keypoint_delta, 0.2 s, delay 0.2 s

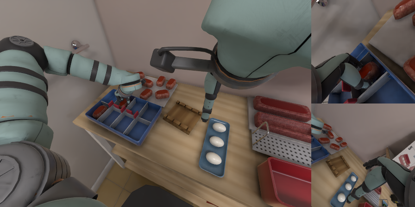R 103 189 178, 0 100 0, 43 0 90, 81, tips 13 -10 103, 18 89 104, 3 90 105. L -191 462 431, 0 100 0, 88 0 -47, 22, tips 13 -15 105, 12 -62 105, 5 -38 54. Base. Head 26 41. Camera 491, -4 74 67, 100 6 0

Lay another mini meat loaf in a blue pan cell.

R500500500 L501459506507500495493500504t500507500i500494500m500500501 B500500500
